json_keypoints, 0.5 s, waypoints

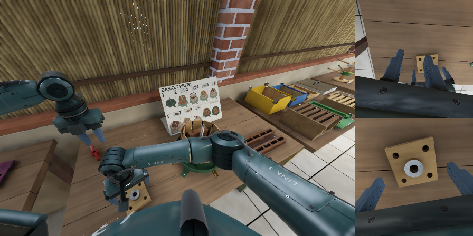R 262 193 71, -1 1 -100, -64 77 2, 110. L 359 329 236, 0 0 -100, 34 -94 0, 35. Base. Camera 114 8 571, 76 7 -64, 9 -100 0
{"right": {"points": [263.7, 191.3, 191.0, 303.6, 142.6, 69.9, 220.7, 242.7, 72.1]}, "left": {"points": [358.9, 328.8, 355.6, 368.0, 302.7, 235.7, 349.6, 354.5, 235.6]}, "base": [0.0, 0.0, 0.000]}

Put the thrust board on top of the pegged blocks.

{"right": {"points": [265.0, 191.9, 136.8, 305.0, 143.2, 15.7, 222.0, 243.3, 18.0]}}
